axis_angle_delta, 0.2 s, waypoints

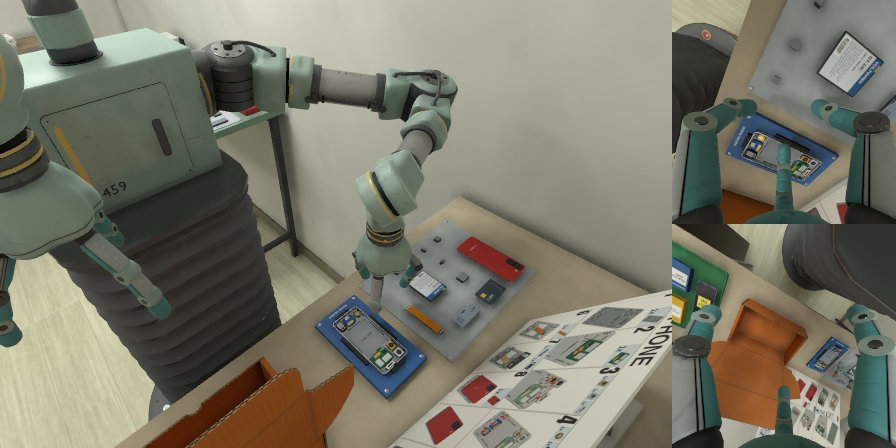R 312 -120 299, 0 0 -100, 0 100 0, 142, tips 0 -82 147, 71 41 147, -71 41 147. L 396 258 50, -5 7 -100, 49 87 4, 69, tips 0 42 146, 37 -21 146, -37 -21 146. Base. Camera 684 -86 608, -57 48 -66, 67 75 -4

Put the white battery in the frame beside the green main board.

right position: 0.0 0.0 0.0
left position: 2.8 5.7 -0.5; rotation: -0.79 -0.59 -0.15 3.3; gripper: 7.0; thumb: 0.0 0.0 0.0; index: 0.1 -0.1 0.0; middle: -0.1 0.0 0.0
base: 0.0 0.0 0.0
